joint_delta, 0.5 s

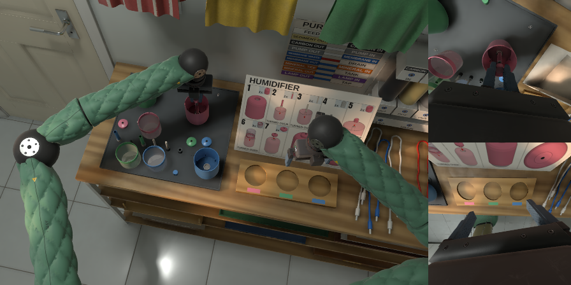R joints 110 78 -83 124 -71 109 -130, 548 -433 199, 0 0 -100, -1 -100 0, 110. L joints 105 14 -93 81 -76 93 -121, 825 -110 139, 0 0 -100, -14 -99 0, 17. Torso joints 454. Base. Camera 147 -117 1330, 39 -3 -92, -8 -100 0

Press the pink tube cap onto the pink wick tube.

R500500500500500500500500 L496502499504499498503483 B500500500
